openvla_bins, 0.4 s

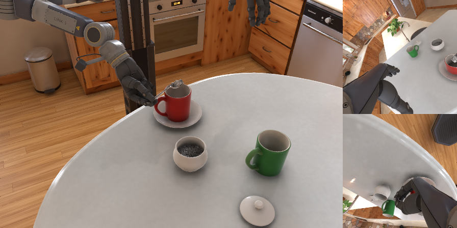R -56 -39 853, 72 49 -49, 5 66 75, 0, tips 15 40 124, 24 52 126, 6 54 125, -10 43 56, -22 42 51. L 207 -291 910, 1 76 65, -44 -58 69, 96, tips 15 12 123, 21 -106 124, 4 -106 125, -13 -107 122, -28 -104 102. Camera 640, -1 -76 -64

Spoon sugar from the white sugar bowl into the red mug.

130 116 121 88 103 157 0 129 128 128 128 128 128 128 128 128 128 128 128 128 128 128 128 128 128 128 128 128 255 128 128 128 128 128 128 128 128 128 128 128 128 128 128 128
